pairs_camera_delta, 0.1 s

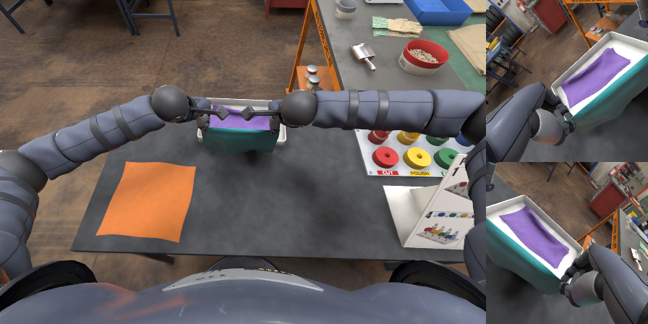R 91 -99 646, 0 50 87, -6 -87 50, 0, tips 15 40 123, 17 54 124, 7 45 63, -10 43 56, -22 42 51. L -114 -107 652, 0 50 87, -18 85 -49, 0, tips 15 -39 123, 17 -54 124, 7 -45 63, -10 -43 56, -22 -42 51. Base. Head 0 60. Camera 1504, 0 -50 -87

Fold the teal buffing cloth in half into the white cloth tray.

R: position x=+1 y=-9 z=+13 rotation rx=+0.1 ry=+0.0 rz=+0.1 thumb thumb_x=+3 thumb_y=+24 thumb_z=-11 index index_x=+5 index_y=-23 index_z=-12 middle middle_x=+0 middle_y=-1 middle_z=+1 ring ring_x=+0 ring_y=+0 ring_z=+0 little little_x=+1 little_y=-1 little_z=+1 | L: position x=+1 y=-10 z=+13 rotation rx=+0.1 ry=+0.0 rz=+0.0 thumb thumb_x=+3 thumb_y=-24 thumb_z=-11 index index_x=+4 index_y=+21 index_z=-11 middle middle_x=+0 middle_y=+0 middle_z=+0 ring ring_x=+0 ring_y=+0 ring_z=+0 little little_x=+1 little_y=+1 little_z=+1 | base forward=+0 left=+0 turn_left=+0.0 | head pan=+0.0 tilt=-0.1
